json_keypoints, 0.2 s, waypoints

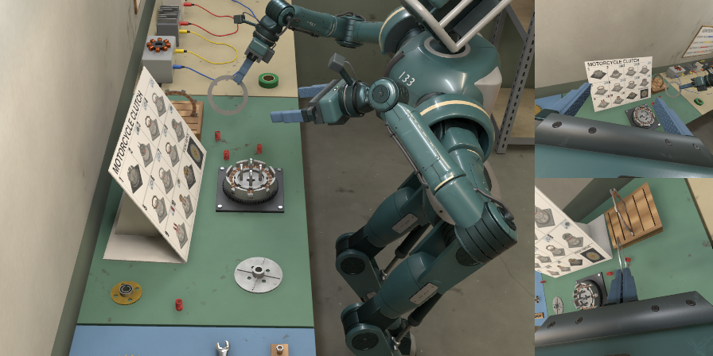R 496 -267 171, 51 27 -81, -7 -93 -35, 1. L 382 224 415, 82 -42 -38, -49 -87 -8, 110. Base. Camera 465 1459 1236, -3 -77 -63, -100 1 3
{"right": {"points": [434.4, -299.1, 268.3, 496.7, -256.8, 174.2, 495.2, -276.4, 166.8]}, "left": {"points": [283.9, 274.6, 461.2, 350.7, 167.3, 410.0, 414.1, 280.3, 420.7]}, "base": [0.0, 0.0, 0.000]}

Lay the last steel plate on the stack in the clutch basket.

{"right": {"points": [414.0, -271.6, 262.7, 475.2, -216.0, 175.1, 473.2, -233.7, 164.9]}, "left": {"points": [284.0, 274.6, 461.2, 350.9, 167.3, 409.9, 414.2, 280.4, 420.7]}, "base": [-0.1, 0.0, 0.000]}
